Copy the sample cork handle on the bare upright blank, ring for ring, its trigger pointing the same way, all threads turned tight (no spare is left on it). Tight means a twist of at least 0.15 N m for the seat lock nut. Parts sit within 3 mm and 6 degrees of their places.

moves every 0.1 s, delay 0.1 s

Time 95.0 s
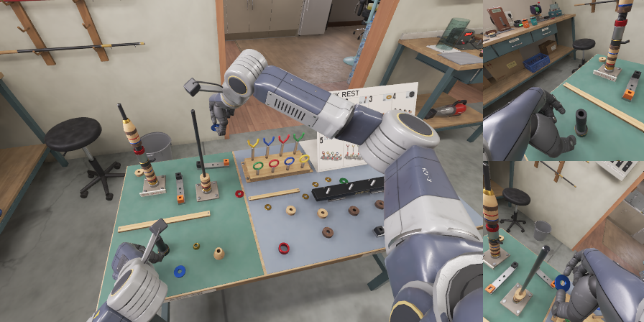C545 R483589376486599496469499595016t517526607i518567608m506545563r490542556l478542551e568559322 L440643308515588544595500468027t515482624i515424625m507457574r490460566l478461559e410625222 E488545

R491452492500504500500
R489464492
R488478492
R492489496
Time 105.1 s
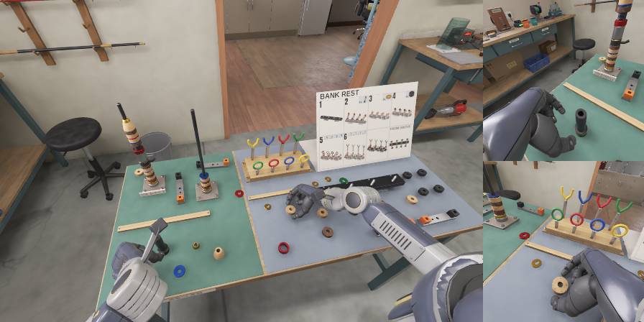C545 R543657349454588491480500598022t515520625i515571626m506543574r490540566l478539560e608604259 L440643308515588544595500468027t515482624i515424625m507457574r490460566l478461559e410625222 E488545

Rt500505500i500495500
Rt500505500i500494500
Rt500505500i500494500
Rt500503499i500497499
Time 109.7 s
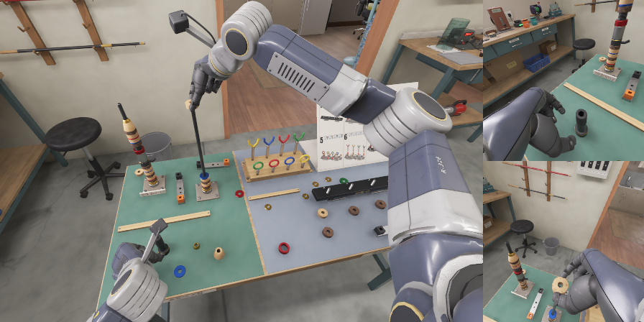C545 R470570371454588490480500598016t515525625i515567625m507545563r490543556l478542550e568553322 L441643308515588544595500468027t515482624i515424625m507457574r490460566l478461559e410625222 E488545

R501508499e504502499
R501512499
R501523499
R500533499
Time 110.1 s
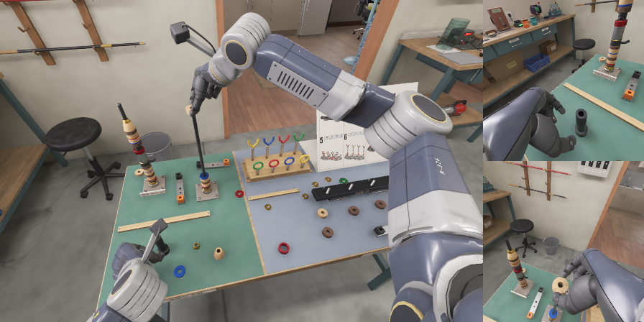C545 R470575371454588491481500598016t515525625i515566625m507545563r490543556l478542550e569556322 L441643308515588544595500468027t515482624i515424625m507457574r490460566l478461559e410625222 E488545

R501542499
R501548499e505523498
R500551499
R501550499
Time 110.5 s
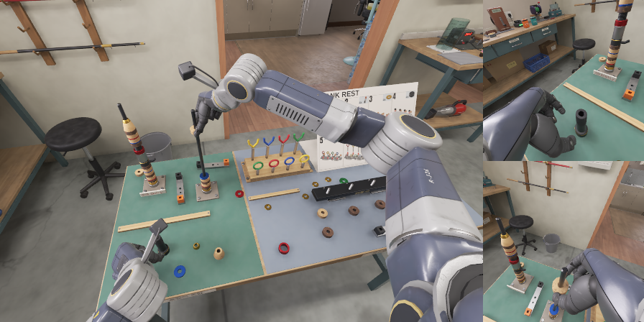C545 R470597371454588490480500598016t514524625i515566625m507545563r490543556l478542550e571567321 L441643308515588544595500468027t515482624i515424625m507457574r490460566l478461559e410625222 E488545

R501550499t501513497e500527496
R500551499e500525495
R500551499e499526494
R501549500e498526493
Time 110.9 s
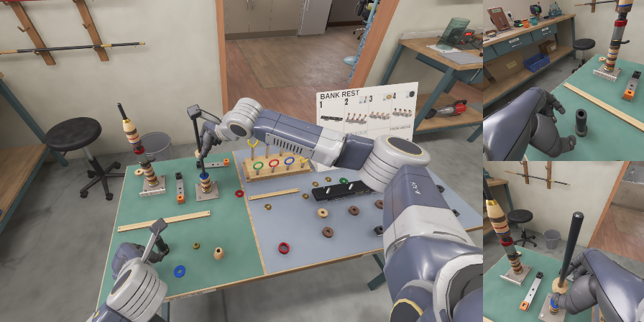C545 R470620371454588490480500598016t514525625i515566625m507545563r490543556l478542550e572579318 L441643308515588544595500468027t515482624i515424625m507457574r490460566l478461559e410625222 E488545

R501542500e497522494
R500532499e497516495
R500519499
R501509499
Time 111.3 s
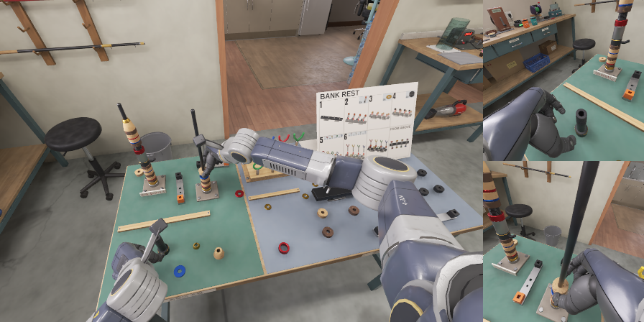C545 R470635371454588490480500598016t514525625i515566625m507545563r490543556l478542550e571586316 L441643308515588544595500468027t515482624i515424625m507457574r490460566l478461559e410625222 E488545

R501503499
hold
hold
R501501500t501509498i501492498 L503505506t500496500i500504500
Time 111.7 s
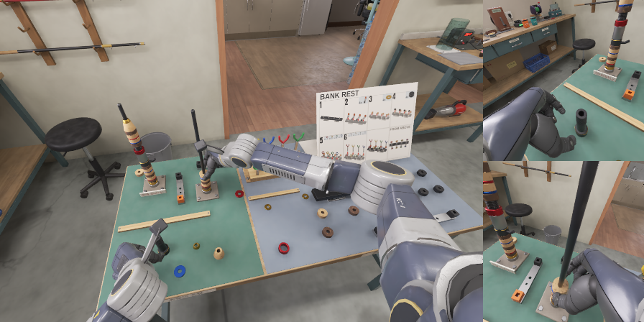C545 R470635371454588491480500598016t515525625i515566625m507545563r490543556l478542550e571587316 L440643308515588544595500468027t515482624i515424625m507457574r490460566l478461559e410625222 E488545

R504500500t500503499i500497499 L505510511t500495500i500505500
R515498502500501500500t500499500i500501500 L506513514i500505500
R527496503500502500500t499498500i500502500 L505513514t500496500i500505500
R538493502500508500500t499496500i500504500e528499489 L505509510t500497500i500505500
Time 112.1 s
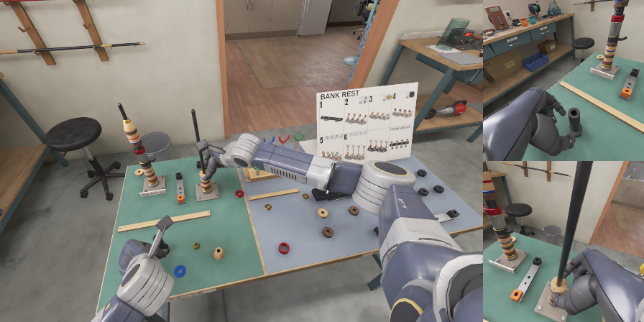C545 R475635372454588491481500598016t515524624i515566625m507545563r490543556l478542550e576587314 L443648313515588544595500468020t515478624i515428625m507457574r490460566l478461559e415628224 E488545

R544492498500515500500t500490500i500512500m500499505r500498504l500499503e530502485 L503505505t500497500i500505500
R546494493500518500500t500489500i500513500m500498507r500499504e530507481 Lt500497500i500506500
R545496489500518500500m500498508r500498507l501498506e528510478 L500500499t500496500i500506500
R544498487500518500500t500496500m500500506l501499503e525512476 Lt500496500i500506500
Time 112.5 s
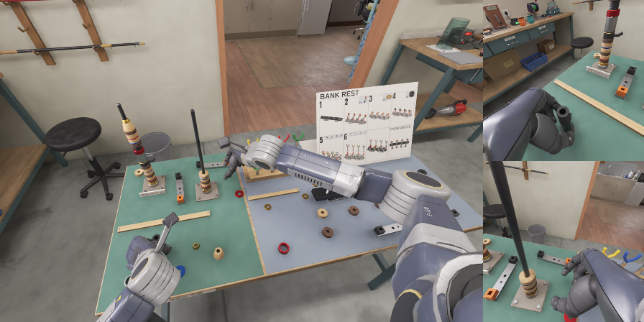C545 R493632371453588502503500600032t515514625i515579625m507543568r490542559l478541553e589589305 L443650316515588544595500468014t515475624i515435626m507457574r490460566l478461559e416629224 E488545

R544499485500518500500m500501504r500500504l500500502e523512474 Lt500496500i501506500
R544499485500518499500m500501503r500500502l500500502e521511474 Lt500496500i501506500
R544499485499518499500r500500502e519510474 L500498499t500499500i500503499
R544499485499518500500e518509473 L500489500500502501500t501494498i501507497m500500499r500500499l501500499
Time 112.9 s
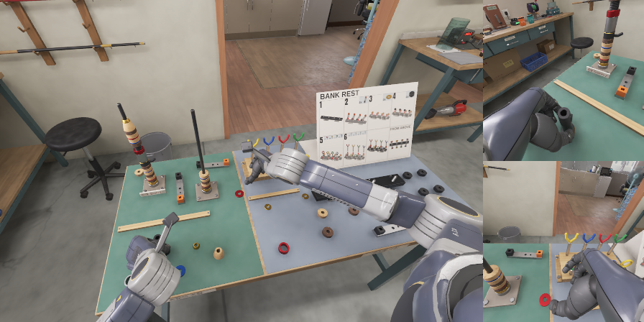C545 R513632365455588515530499595035t515512625i515581625m507543574r490541564l478540557e598595293 L443650316515588544595500468009t515472625i516439626m507457574r490460566l478461559e416629224 E488545

R545500486500518500500r500500502l500500502e516508473 L500477501500505501500t501489497i501510496m500500497r500500497l501500497
R544501486500518499500e514508473 L499468504500510500500t502488497i502510497
R543501487500518499500e512507474 L499463508501514499500t501488497i502511497m500500497r500500497
R539502489499516500500l501499501e509505477 L499466512501515500500m500500497r500500497l500500498e526509507
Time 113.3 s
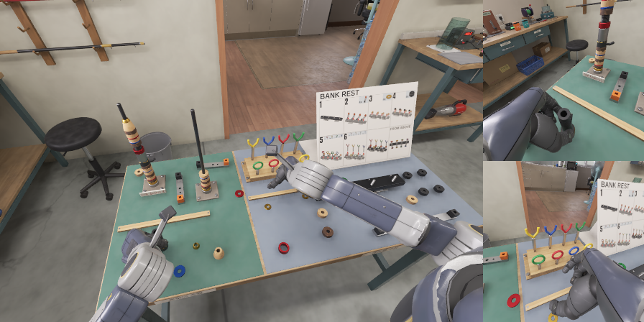C545 R532632360461588526555499584035t515512625i515581625m507543574r490541566l478540559e604598281 L443639317520589542591500458008t515471624i516440625m507457571r490460563l479461556e420630226 E488545

R535502492499514500500e507504481 L499472513500514500500m500500497l500500498e518506515
R534502493500514499500e506504482 L499475515500513500500m500500497r500500497l500499498e486495527
R538503492500516499500e506504480 L499471521501515500500e463484538
R541503492500517500500e505504478 L498468525501517500500m500500497r500499497l500499498
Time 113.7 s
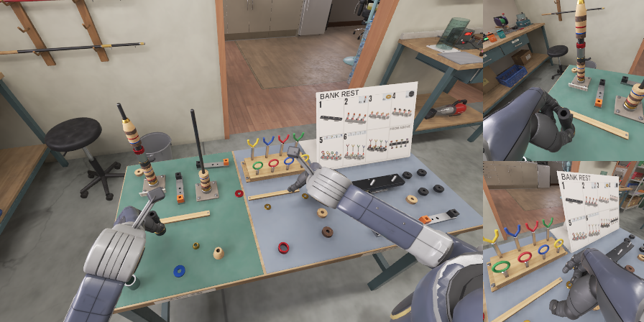C545 R551633356469588535575500567035t515512625i515581625m507543574r490541566l479539560e607600271 L444625325529589536577500436007t515471624i516440626m507457567r490460560l479460554e417629237 E488545

R543504493500518500500e504504479 L499466525501517500500
R545505494500518500500e503503481 L500466525500517500500t502489497m500500497r500499498l500499498
R545506495500518500500e502503484 L500466526500517500500
R545507496500518500500e500504487 L500467526501517499500m500499498r499499498l500499498
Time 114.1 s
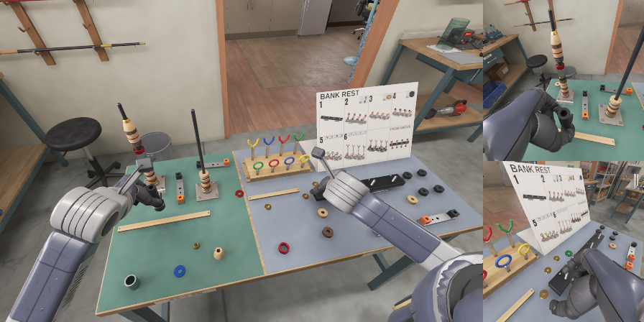C545 R569635354478588542588500547035t515512625i515581625m507543574r490541566l479539560e609602262 L444612335536589528560500420007t515471624i516440626m507457565r490459558l478459552e403616254 E488545

R544508497500518500500e499504490 L500468525501518499500
R544507498500518499500e498503493 L500467525500518500500
R544507499500518499500e498503496 L500467525500517500500m500499499r500498499
R544508499500518500500e498503499 L500468526501517499500
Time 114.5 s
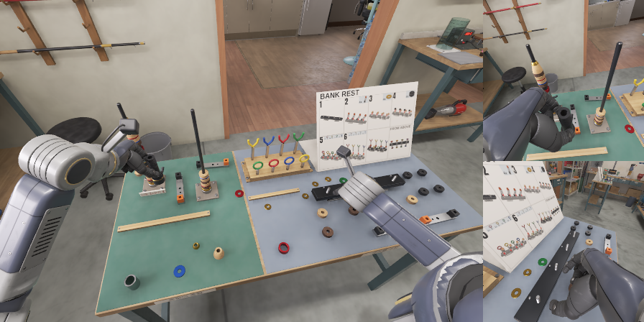C545 R589639353490588546598500521035t515512625i515581625m507543574r490541566l479539560e609603258 L445598347543589517537500407008t515471624i516440626m507456563r490458556l478458551e397603267 E488545

R544509499500519500500e498503501 L500468526501518499500
R544509499500518500500e498502503 L500467525500518500500
R543510499500516500500e498501504 L500467525500517500500
R540511499500514500500e499501503 L501467525501517500500
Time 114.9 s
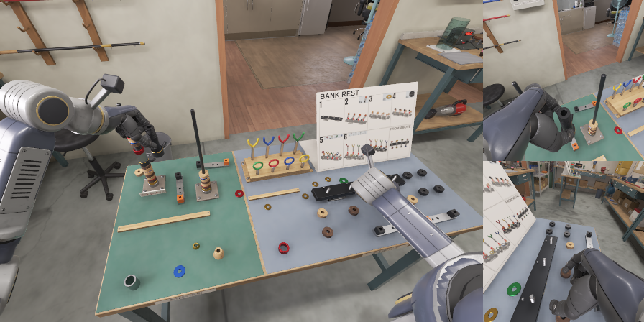C545 R609643353502588547600500494035t515512625i515581625m507543574r490541566l479539560e608604257 L445584358546589504510499401008t515471624i516440626m507455563r490457555l478458550e396588278 E488545

R530513499e499501501 L501467526501517500500
R518513499500502499500 L501467526501516500500
R508507499 L502467525501515499500
L504469522500512499500
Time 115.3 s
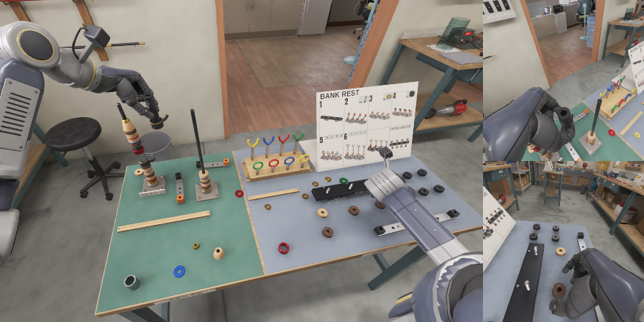C545 R620649353507588546599500485035t515512625i515581625m507543574r490541566l479539560e608605257 L446569369546589493485500401008t515471624i516440626m507455563r490457555l478458550e403570290 E488545

L508476516500507500500
L510484509
L506492502
hold
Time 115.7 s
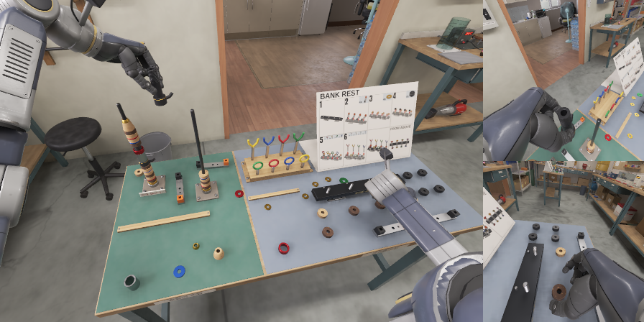C545 R621649353507588546599500485035t515512625i515581625m507543574r490541566l479539560e608605257 L450560376545588488475499403008t515471624i516440626m507455563r490457555l478458550e409561295 E488545

hold
R499499499
L499500499
Rt500502500i500498500
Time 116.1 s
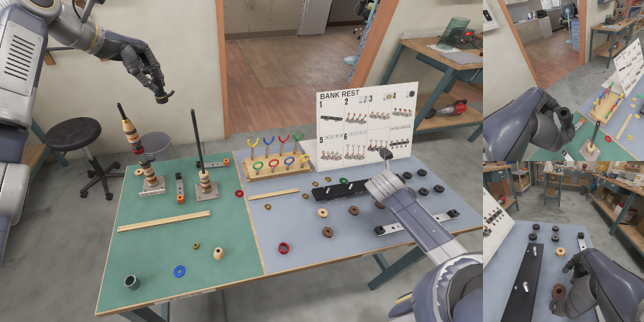C545 R621649353508588546599500485035t515512625i515581625m507543574r490541566l479539560e608605257 L450560376545588488476500403008t515471624i516440626m507455563r490457555l478458550e409561295 E488545

R500507499t500505500i500495500
R499517499i500495500
R499520499t500504500i500495500
R499517500t500504500i500495500e497503502
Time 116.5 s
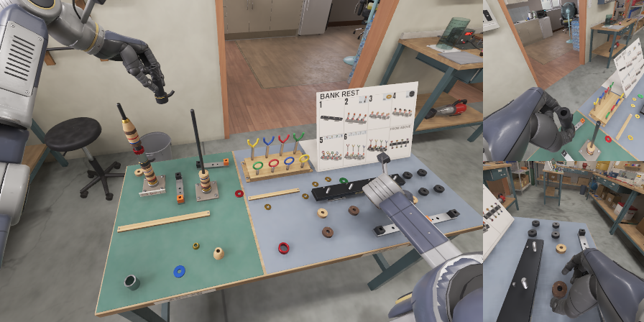C545 R621655353507588546599500485028t515516625i515576625m507543574r490541566l479539560e606607257 L450560376545588488476500403008t515471624i516440626m507455563r490457555l478458550e409561295 E488545

R499510499t500504500i500495500
Rt500504500i500495500
Rt500505500i500495500
R500500499t500505500i500495500
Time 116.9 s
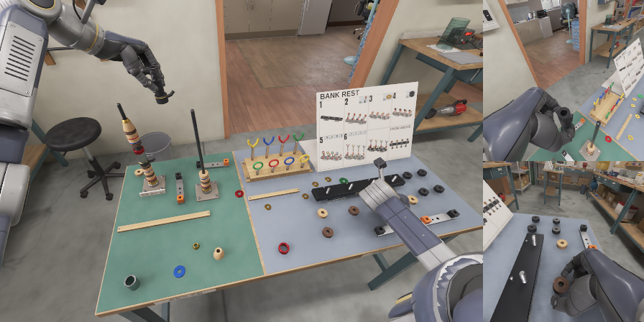C545 R620658353507588547599500485021t515520625i515570625m507543574r490541566l479539560e606607257 L450560376545588488476500403008t515471624i516440626m507455563r490457555l478458550e409561295 E488545

Rt500505500i500495500
Rt499506500i500495500
Rt499503500i500499500
Rt500505499i501496499r500500499l500500499
R500491499500499500500t500510497i501491497m500500497r500500497l500500498
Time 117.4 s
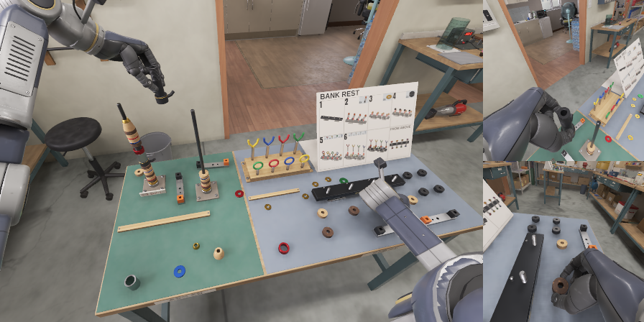C545 R621658353507588547599500485017t516523625i515567626m507543574r490541566l479539560e606607257 L450560376545588488476500403008t515471624i516440626m507455563r490457555l478458550e409561295 E488545

R499479499500497500500t500513497i501488497l501500497
R491466500500493500500t500509498i501491498m500500497r500500497e509488498
R481458501500488500500t500505499i501495499m500500497r500500497l501501497e512484497
R470459502500484500500m500500497e511486499
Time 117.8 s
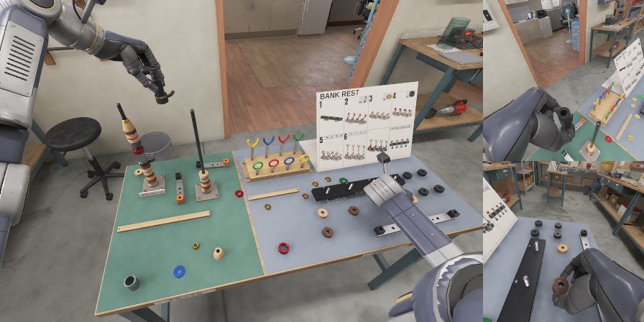C545 R618647353503588547600500493016t515524624i515566625m507544571r490541563l480539557e609603255 L450560376545588488476500403008t515471624i516440626m507455563r490457555l478458550e409561294 E488545

R462466503500484500500t501506499i501494499m500500497r500500497e507489504
R457472505500484500500t501508498i501493498m500500497r500500497l500501498e505491509
R455474505500483500500t501505499i501495499e504491512
R454474505500483500500r499501498e503491515
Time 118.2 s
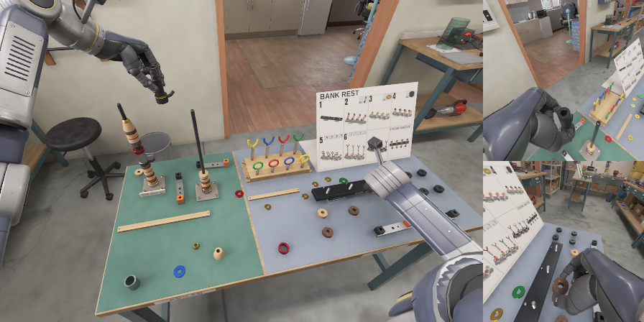C545 R601633356492588546599500517016t515524624i515566625m507544567r491541560l479540554e612598258 L450560376545588488476500403008t515471624i516440626m507455563r490457555l478458550e409561295 E488545

R455473505501484500500e503490518
R454474505501484501500i500495499r500501500e502490520 Lt503489497
R454475504500483500500e500489523
R455474504500484500500e499488526
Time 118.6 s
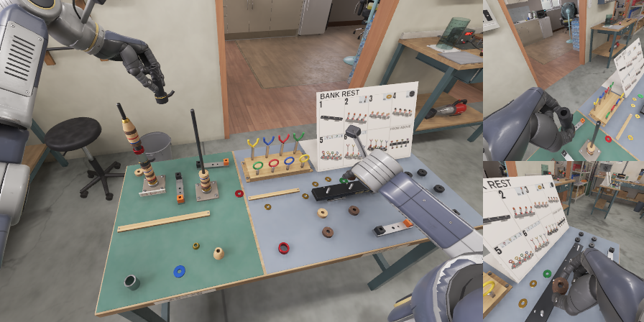C545 R580622358481588543591500541016t515524624i515567625m507544566r490541559l479541553e613594266 L450560376545588488476500403008t516471624i516440626m507455563r490457555l478458550e409561295 E488545

R455474505500484500500e498487528
R454474505500483500500t501506499i501494498e495486530
R454474505500483501500e493486530
R455474505500484501500t501507499i501493498e491486531
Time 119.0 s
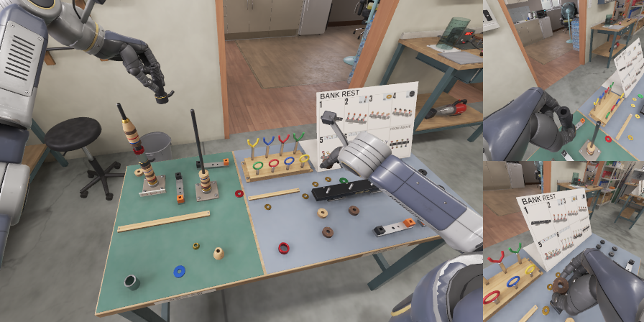C545 R560611361471588537578500562016t516524624i515566625m507544566r491542559l479541553e611588279 L450560376545588488476500403008t517471624i516440626m507455563r490457555l478458550e409561294 E488545

R455474505500484500500t501508499i501492499m500501499r499501499l500500499e489484532
R454474505500484500500t501509498i501491498m500501498r499501498l500501499e487483532 Lt500489497
R455474505501484500500t500510498i501490498e485484530
R455474505501483501500t501511498i502489497m500500498r500501498l500501499e482484529
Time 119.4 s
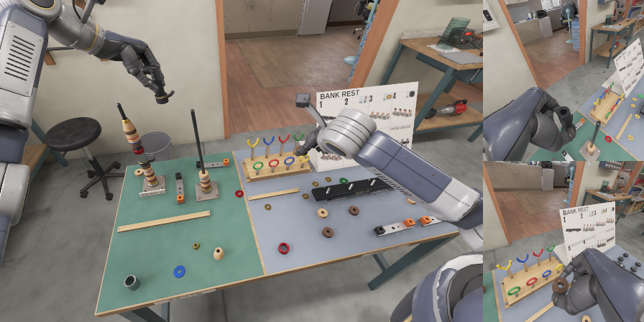C545 R537598364462589527558500581016t516524624i515566625m507545565r490542558l479541552e606580292 L450560376545588488476500403008t516471624i516440626m507455563r490457555l478458550e409561294 E488545

R454474505500483501500e480484529
R454474505500484500500l500500499e478482529
R455474505501484500500i501489497m500501499r500500499e478482526
R454474505501484501500i501490497e476484524
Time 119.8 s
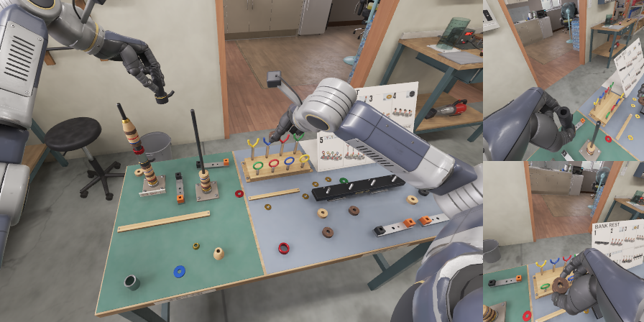C545 R517587366457588517536500593016t516524624i516566625m507545563r490543556l478542551e597572305 L450560376545588488476500403008t516471624i516440626m507455563r490457555l478458550e409561294 E488545

R454474505500484501500e471485524
R454474505500484500500t501508498i501492498e469484523
R455475505500484500500t500505499i500496499m500499501e470483520
R455475505501485500500t500506499i500494499m500499502r500500501l501500501e468484518
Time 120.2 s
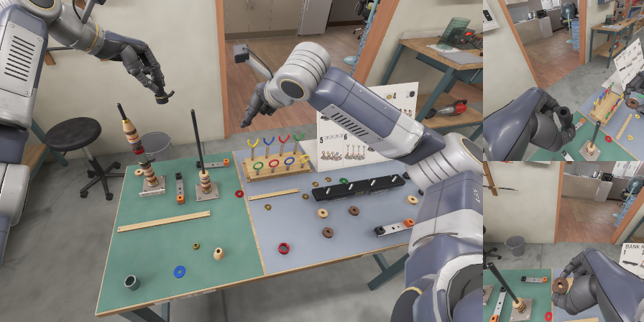C545 R497576369454589505512501599017t516524624i515566625m507545563r490543556l478542551e585564315 L450560376545588488476500403008t516471624i516440626m507455563r490457555l478458550e409561294 E488545

R455476504501486501500t501507499e464485517
R461482502500491501500t500508498i501491498e468487513
R470488501t501509498i502490497m500500499
R483494499501499500500r500500499l500500499
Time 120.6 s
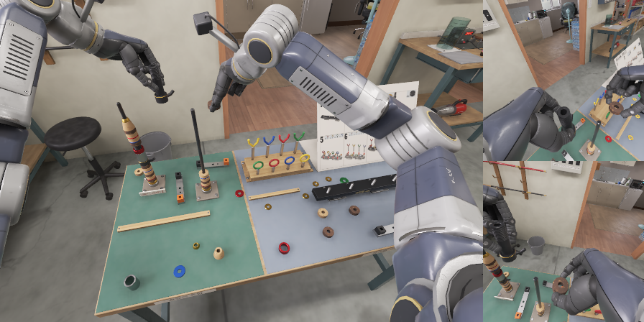C545 R480568371453588499498500600016t516524624i515566625m507544564r490543557l479542552e571559320 L450560375545588488476500403008t516471624i516440626m507455563r490457555l478458550e409561294 E488545

R495498498t500506499i501494499
R501499499t500505499i500496499m499500501r500500501l500500501
Rm499500502r500499502l500499502
hold
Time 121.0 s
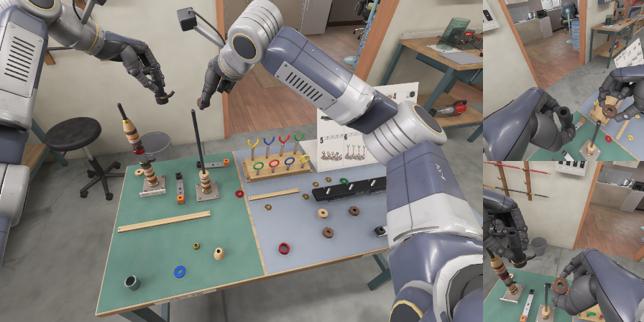C545 R478568371453588499498500600017t516524624i515567625m506544564r490543557l478541552e570558321 L450561375545588488476500403008t516471624i516440626m507455563r490457555l478458550e409561294 E488545

Rm500500502
R498499499
R493500499
R488501499
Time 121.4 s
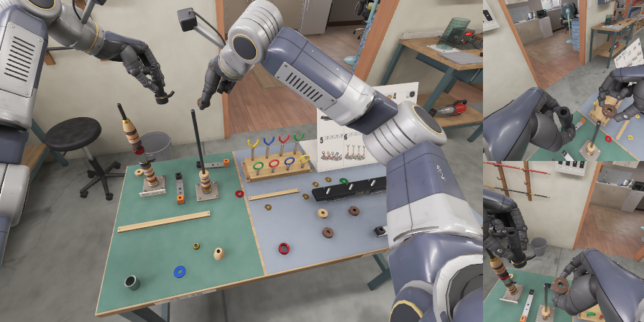C545 R477568371453588499498500600016t516524624i515567625m506544566r490542559l478541553e569558321 L450560376545588488476500403008t516471624i516440626m507455563r490457555l478458550e409561294 E488545

R485501498
R485501498
R490503499
R495505499
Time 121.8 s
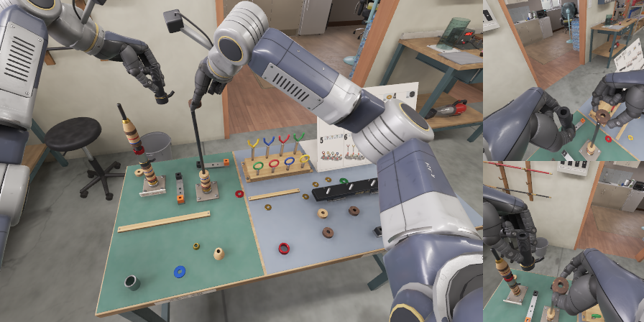C545 R471569371453588499498500600016t516524624i515567625m506544566r490542559l478541553e564558322 L450561376545588488476500403008t516471624i516440626m507455563r490457555l478458550e410561294 E488545

R498506498
R500507498
R501509499
R501513499e504507499
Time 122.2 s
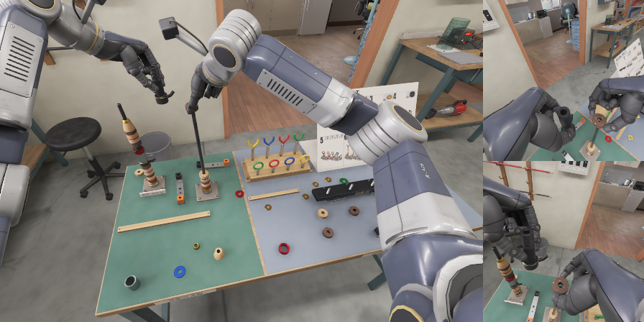C545 R470572371453588499498500600016t516524624i515567625m506544566r490542559l478541553e564560322 L450560375545588488476500403008t516471624i516440626m507455563r490457555l478458550e409561294 E488545

R501523499e504510499
R501532499e505518498 Lt500489497
R501541500e505525497
R500546499e504527496
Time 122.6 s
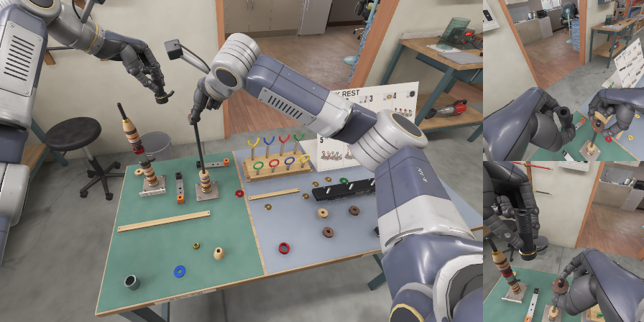C545 R471586371453588499498500600017t516524624i515566625m506544566r490542559l478541553e567567321 L450560376545588488476500403008t516471624i516440626m507455563r490457555l478458550e409561294 E488545

R500549499e503527495
R500549499e503526494
R501549499e503526493
R501549499e502527492
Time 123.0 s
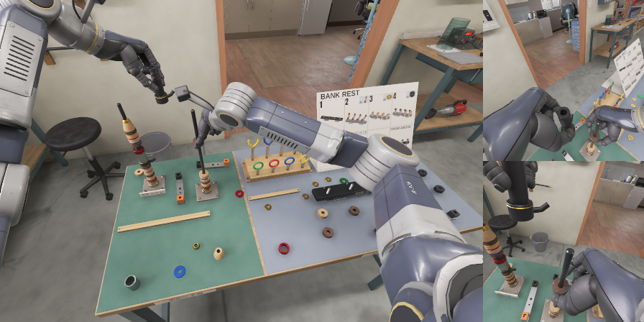C545 R470608371453588499498500600017t516524624i515566625m506544566r490542559l478541553e569579319 L450560376545588488476500403008t515471624i516440626m507455563r490457555l478458550e409561294 E488545

R501548499e500527491
R500545499e499524491
R500537499e498518493
R500527499e498513495
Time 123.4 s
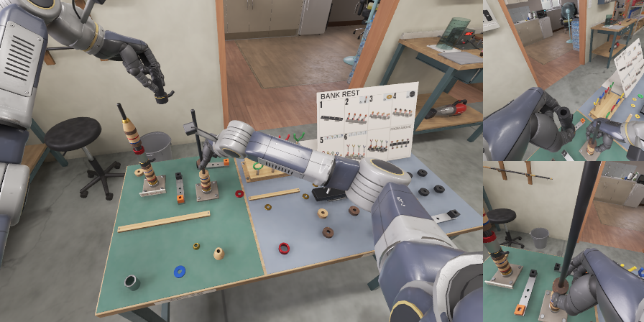C545 R470628371453588499498500600017t516524624i515566625m506544566r490542559l478541553e569589315 L450560376545588488476500403008t515471624i516440626m507455563r490457555l478458550e409561294 E488545

R501516499e498508497
R501507499
hold
R500501499t499506499i501494499m500500501r500500501l501500501
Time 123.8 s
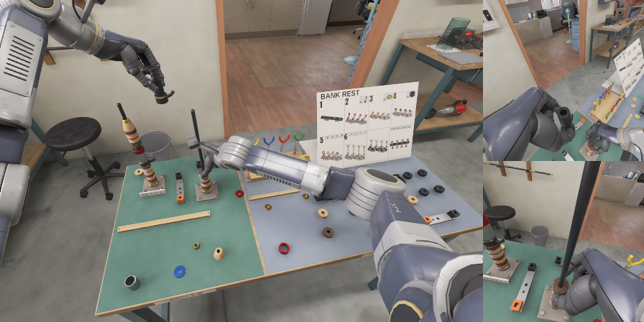C545 R470632371453588499498500600017t516524624i515566625m506544566r490542559l478541553e569591314 L450560376545588488476500403008t515471624i516440626m507455563r490457555l478458550e409561294 E488545

hold
R500500499
R501500499t500504499i501496499 L504499498
R502500499t500501500i500499500r500500499 L515499495
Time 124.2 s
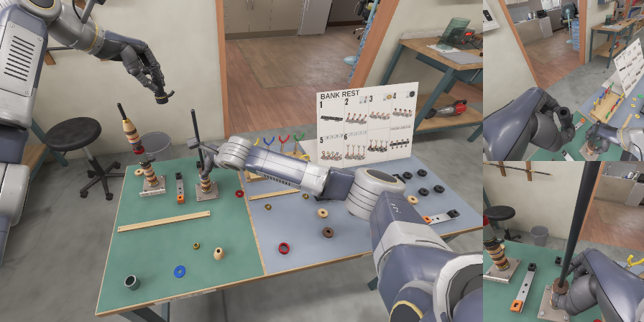C545 R470632371453588499498500600017t516523624i515566625m506544567r490542560l479541554e569591314 L451560375545588488476500403008t515471624i516440626m507455563r490457555l478458550e410561294 E488545

R506500499t500499500i500501500 L525499493
R515497499t500498500i500503500 L528499492
R527495497500498500500t500496500i500504500 L524499493
R537496491500492500500t500492500i500509500m500500501r500500502l500499501e537497486 L514500495
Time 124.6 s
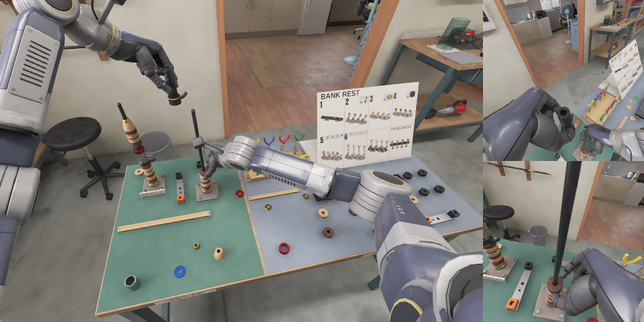C545 R479631370453588498495500600022t516520624i515570625m506544567r490542559l479541554e574592312 L462560373545588488476500403008t515471624i516440626m507455563r490457555l478458550e412564295 E488545

R542498483500486500500t500491500i500511500m500500502r500498503l500499502e545494481
R541502475500483500500t499494500m500499505r500498503l500498503e545496475
R537506469500482500500m500500505r500498503e541497472
R534509465499482500500i500502500m500500505r500500502l501499502e536496472
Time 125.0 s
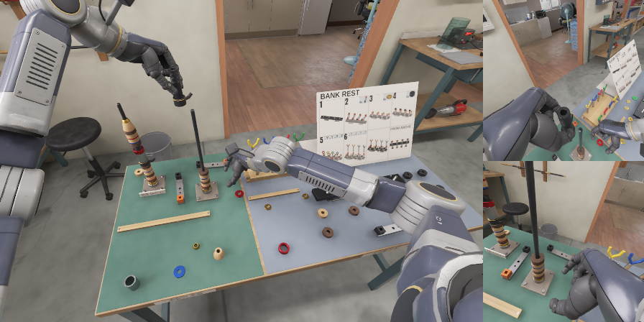C545 R494633360455588489474499597033t515513624i515580625m506543571r490539562l479539557e593590301 L462560372545588488476500403008t515471624i516440626m507455563r490457555l478458550e412564295 E488545

R533510464499483500500r500500502e533496471
R532510464500483500500r500500502l500500501e529497469
R532510463500482500500r500500502l500500501
R532510463499482500500
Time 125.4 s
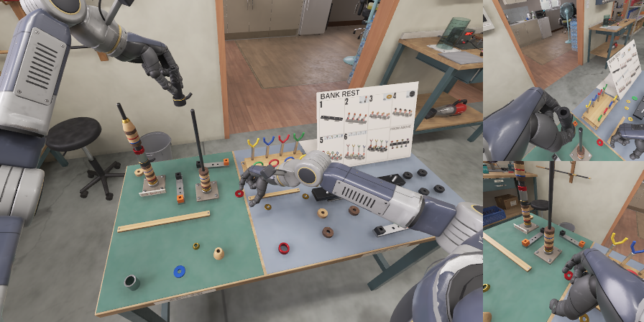C545 R509637344459588477451499587034t515513624i515580625m506544574r491539565l479538558e606590286 L462560373545588488476500403008t515471624i516440626m507455563r490457555l478458550e412564296 E488545

R532510463499482500500r500501501l500501501
R531510463500482500500
R531511463500483500500e511505468
R531513464499484500500e509503470
